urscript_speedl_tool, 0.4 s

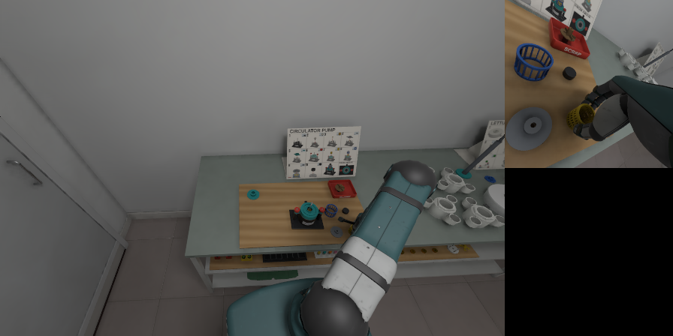R 491 935 481, 0 100 0, 66 0 75, 34, tips 15 20 124, 24 69 126, 6 69 125. Camera 1739, 0 73 68, 100 0 0

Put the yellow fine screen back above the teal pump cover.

speedl(in_tool([0.001, 0.000, -0.114, 0.00, 0.00, 0.00]), a=5)
rq_move(205)
set_thumb([0.001, 0.002, -0.001])
set_index([-0.001, -0.003, -0.003])
set_middle([0.000, 0.000, 0.000])
